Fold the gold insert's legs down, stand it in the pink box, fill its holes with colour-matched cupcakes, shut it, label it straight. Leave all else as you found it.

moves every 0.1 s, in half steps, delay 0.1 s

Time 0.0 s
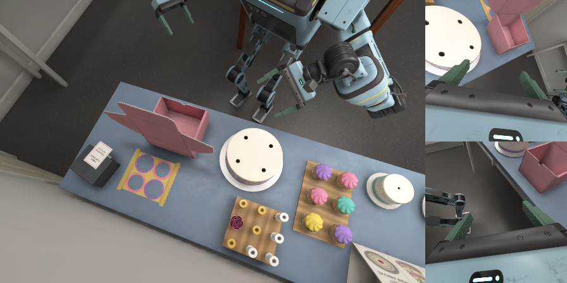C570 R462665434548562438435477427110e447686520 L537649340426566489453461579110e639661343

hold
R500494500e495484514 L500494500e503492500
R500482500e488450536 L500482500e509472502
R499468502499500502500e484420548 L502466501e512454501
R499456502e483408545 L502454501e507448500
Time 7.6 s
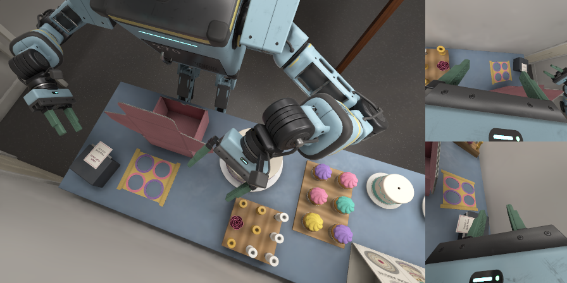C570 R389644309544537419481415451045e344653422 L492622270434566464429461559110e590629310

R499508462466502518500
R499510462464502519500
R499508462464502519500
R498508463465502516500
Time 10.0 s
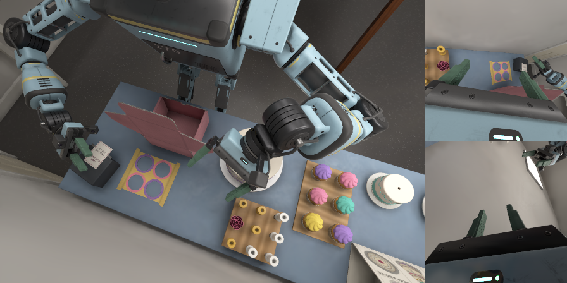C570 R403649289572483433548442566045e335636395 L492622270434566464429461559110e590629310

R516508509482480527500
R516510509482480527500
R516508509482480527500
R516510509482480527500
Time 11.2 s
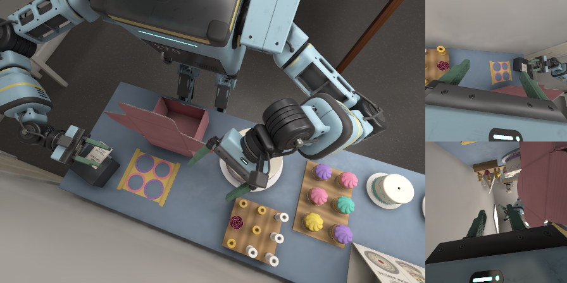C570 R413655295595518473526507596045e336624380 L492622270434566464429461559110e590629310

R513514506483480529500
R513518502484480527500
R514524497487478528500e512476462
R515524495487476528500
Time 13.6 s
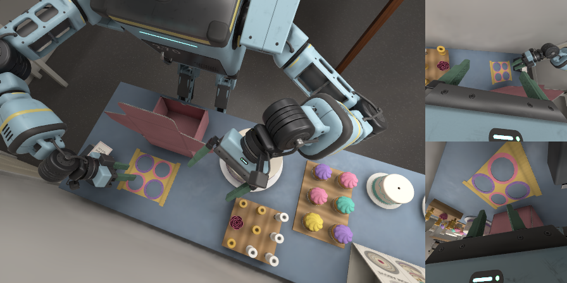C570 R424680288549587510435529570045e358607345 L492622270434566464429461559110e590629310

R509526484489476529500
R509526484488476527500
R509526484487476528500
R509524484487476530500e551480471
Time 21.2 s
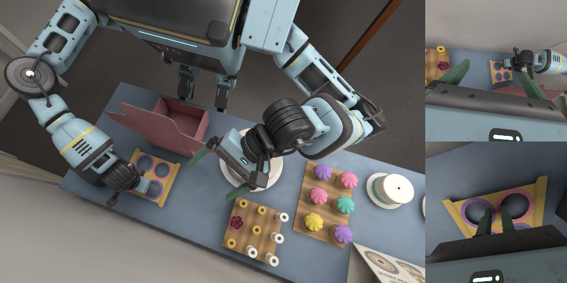C570 R428702280500600500406500535020e384608330 L492622270434566464429461559110e590629310

R499484498
R500490500
hold
hold
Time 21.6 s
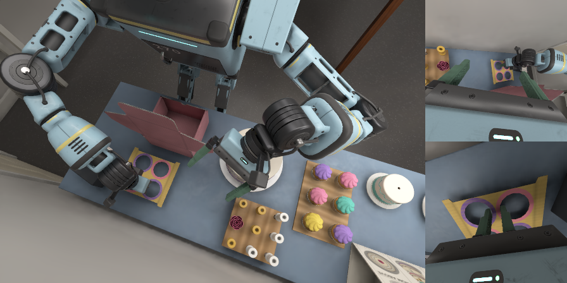C570 R427700280500600500406500535020e383606330 L492622270434566464429461559110e590629310

hold
R500494500 L497498497496498501460
R500484500 L493494492491496503460
R499470498500502500500 L486490486483492506460
R497460499 L481484481478486510460
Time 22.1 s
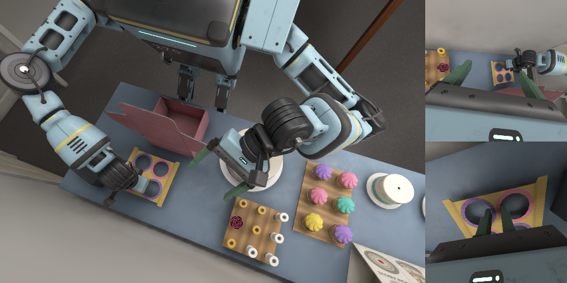C570 R427698280500600500406500535020e383605330 L492622269434564461429462559095e589629310

R496452499 L477480476472484512460
R494446500 L476478474469484513460
R488450502 L476476474469484513471
R477458506500494500500 L476476474469482513500
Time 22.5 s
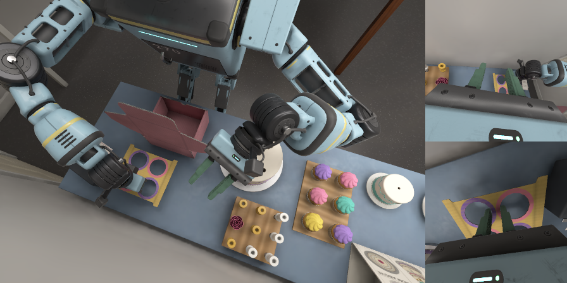C570 R426687279500600500407500536020e380597332 L487617264435547440425468557030e586634308

R454472514500488500500 L474476475467482514500
R439482519500482500500e451476530 L474476475467482514500
R426492524500478500500 L476474474468482511500
R421494528500474500500 L479474476468480511500
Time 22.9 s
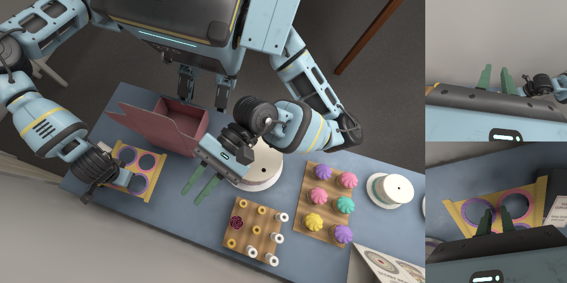C570 R418681282500600500404500528020e373594336 L482613259439528425421473555023e580640306

R417496529500474500500 L477474476467482514500
R420498532500474500500 L477476476467482514500
R430498542502474499500 L479474478467482514500
R439498551501474502500 L481474481466484512500
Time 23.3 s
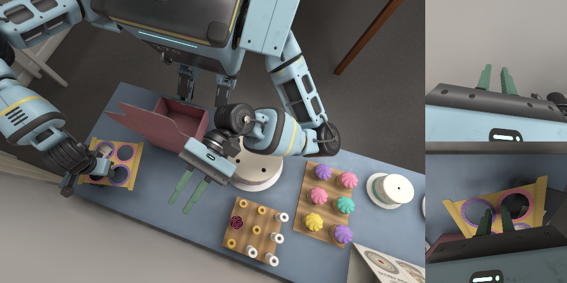C570 R399680289500600500400500507020e357592348 L477607253450500413415479548023e566652304

R454500563501474502500 L485476488467490509500
R466500573500474500500 L490480497468496507500
R471502580502474499500e447506565 L497484510471508502500
R472502582502474499500e450508568 L503488520473518497500
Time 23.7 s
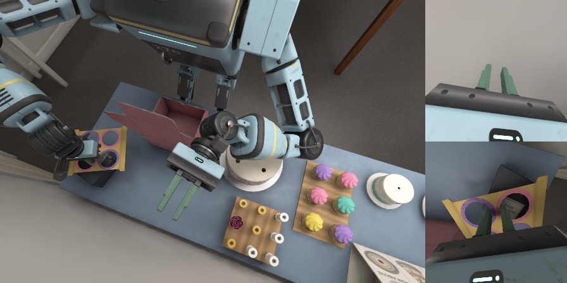C570 R390680303500600500401500487020e346592361 L474603251456477413414485548023e564657307

R472502582501474502500e453508572 L507490527473524495500
R472502584501474502500e456514575 L509492531473526495500
R474502583502474499500e456522581 L509492533472528493500
R475506581502474499500e462524579 L507492533474528492500
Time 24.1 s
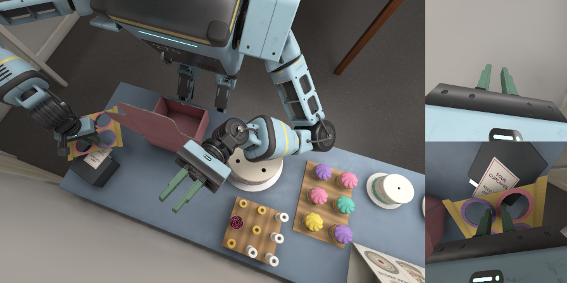C570 R384680321500600500405500468020e336595377 L475600257441463429423499564023e577654313

R484514580501472502500e470534576 L507494532474526492500e526494520
R495520578501472502500e477534567 L509494531472526493500e524510532
R505528575502474499500 L509494533471528491500e514516535
R511532566502472499500e491528541 L510494535473528490500
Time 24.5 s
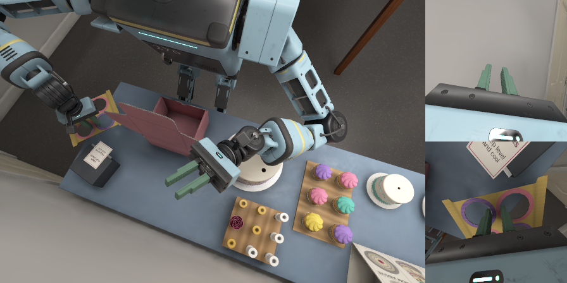C570 R381683338500600499414499449020e331601392 L477599264426455450438518576023e583655320

R513538555502470499500e493534530 L509500533474528492500
R512534540500470500500e498528518 L510496535472528493500
R509532526500470500500 L510496535472526493500
R508530516500468500500 L512496534474526492500
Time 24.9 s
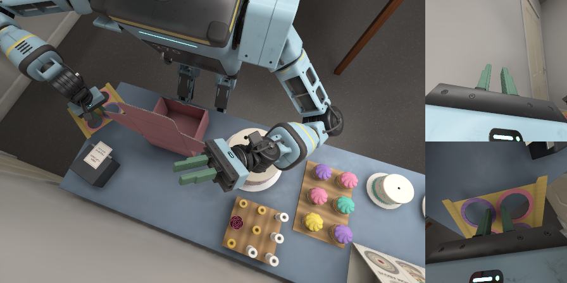C570 R384691349500600500427500432020e330607396 L479598271415453476456538581023e582659324

R509530514500466500500e499524503 L512498534474528492500
R509528514500466500500 L513496536474528492500
R507528514500468500500 L513498536474528492500
R508530512500468500500 L514498533472528493500
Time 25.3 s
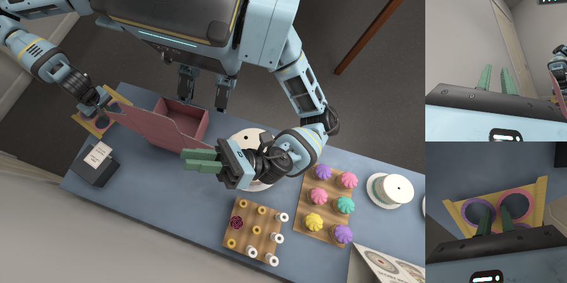C570 R385697352500600500446500416020e330611396 L482597279410456502474555579023e580659323

R508528512501470502500 L514500533472528493500
R506526511501476502500e502524499 L514500533473528490500
R505522507500484500500 L514500535473526490500
R502520506500490500500 L514500535474526492500
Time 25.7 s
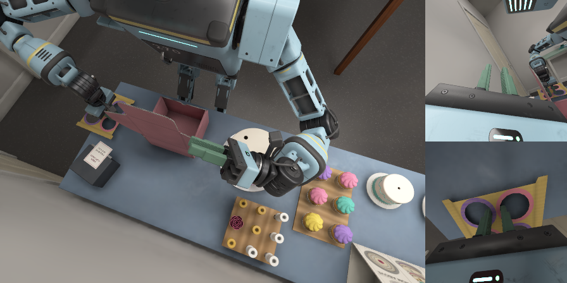C570 R387703354500600500464500407020e331615395 L485597286411465528494572570023e579656318

R501516502 L515502531476526493500
R500512500 L513502525478522493500
R500508500 L510502518483516495500
R500510500 L506502511490510497500
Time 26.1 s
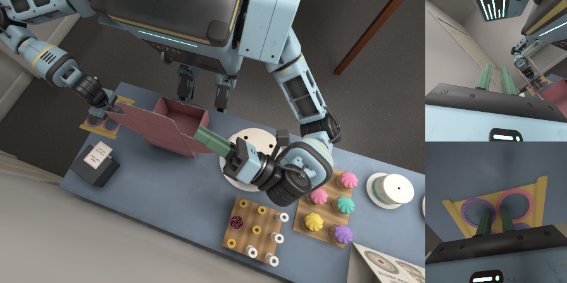C570 R387705355500600500467500406020e331616395 L488597292416476548508582556023e577653313

L502500506495506498500
hold
hold
L499500498
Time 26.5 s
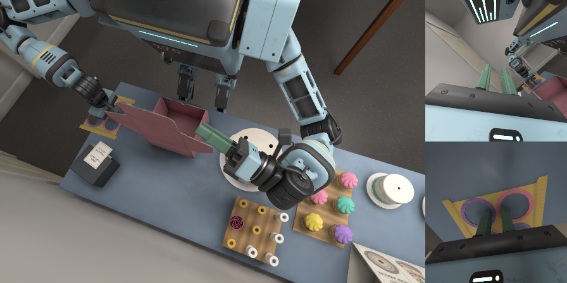C570 R387705355500600500467500406020e331616395 L489598293418478552511584553023e576653312

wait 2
R500510500500500500524 L500502500497498499500
R500508500 L500504500492498496500
R503506508 L501508502485498495500
R503504514 L502512506480498490500
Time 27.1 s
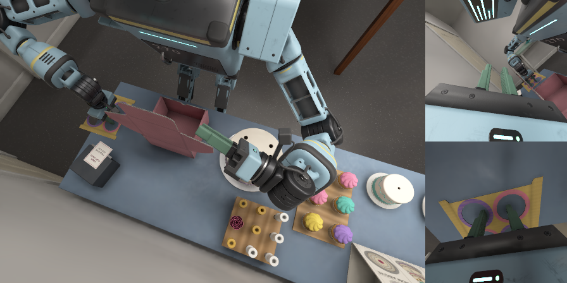C570 R387705353500600500467500406043e331616394 L489599293416483552513587548023e577652312

R501498510 L503514508475496488500
R500490506 L503516508472496487500
R494484502 L504518505469496485500
R485482505 L504518505469496485500
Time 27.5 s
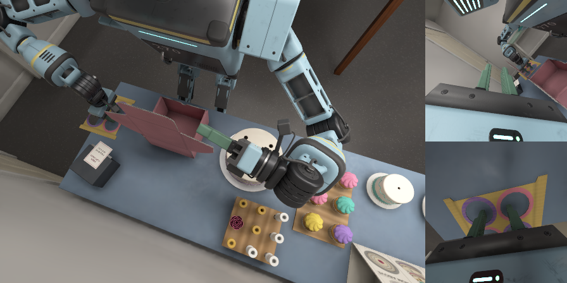C570 R387703355500600500467500406044e331615396 L489602295414502551521593530023e580647310

R470484511501500504500 L504518505472496487500
R457490515502500506500 L503518503472496487500
R443494520503500508500 L503518503471494485500
R436498524503500508490 L503516503469494485500
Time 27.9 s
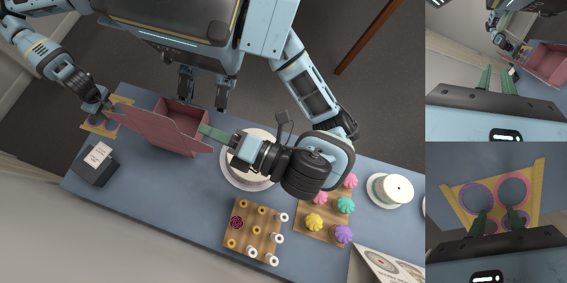C570 R378701358496600501467500406044e330613406 L490606296414522545530595511023e583642310

R444502522503500508500 L505518502469496485500e519470500
R457506515502500506500 L505518502471496485500
R474512509501500504500 L504516501472496487500
R487520505 L504514501472496487500
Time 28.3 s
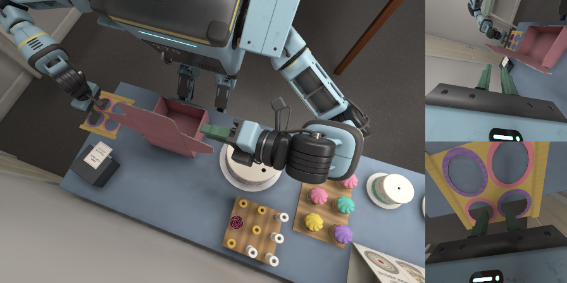C570 R369702361492600502467500406034e330613414 L491609296416540536540591492023e587636310

R496524501 L505514502474496486500
R500524500 L505514502477496489500
R500518500 L504510501482498491500
R500510500 L502506499490498495500
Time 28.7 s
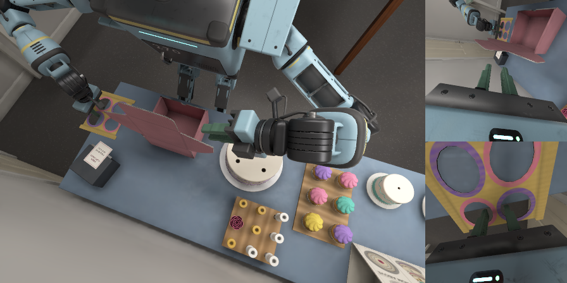C570 R368707361492600503467500406034e330614412 L492612296419552526548585478023e589632310

R500504500 L500502500
hold
L500500500500500500500
R499500498500500500480 L500500500
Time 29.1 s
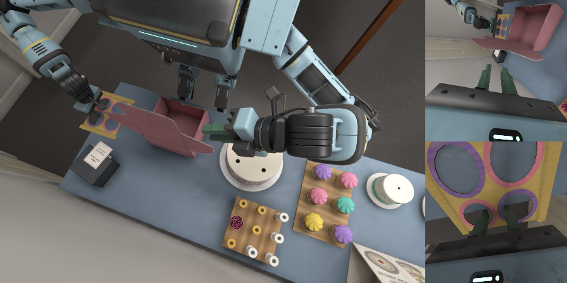C570 R368707362492600503467500406034e330615412 L492612296419554524549584477023e589632310

hold
hold
R500500500
hold
R500500500500500500494
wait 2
R500494500
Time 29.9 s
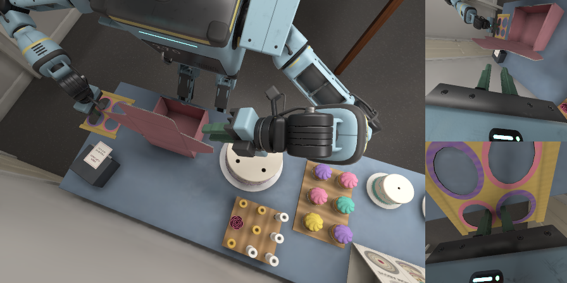C570 R368707361492600503467500406020e330615412 L492612297419554524549584476023e589632310

R500488500
R500478500
R501470502
R501468502
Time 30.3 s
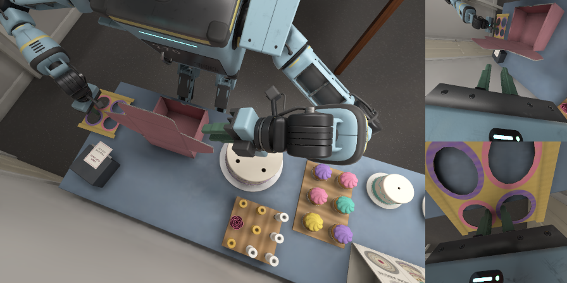C570 R368703361492600502467500406020e330614414 L492612296419554524549584476023e589632310

R500468500
R502474499
R500484500
hold
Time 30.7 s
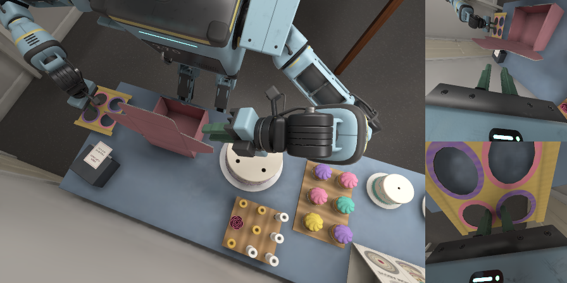C570 R368698361492600503467500406020e330612417 L492612297419554524549584476023e589632310

R500498500
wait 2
B499500500
B493503500
R500500500 B482508500
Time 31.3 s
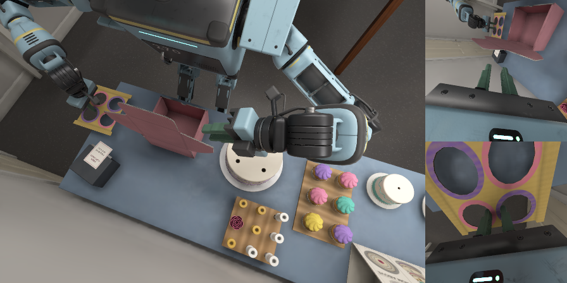C570 R368697362492600503467500406020e331612418 L492612297419554524549584477023e589632311

B468514500
B457519500
B449523500
B445525500
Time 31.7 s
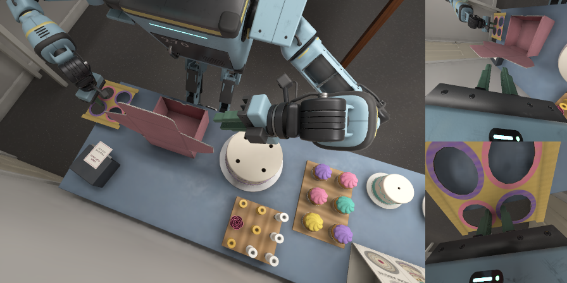C570 R379697373492600503467500406020e343612431 L503612308419554524549584476023e602632324

B445525500
B448523500
B454520500
B464516500
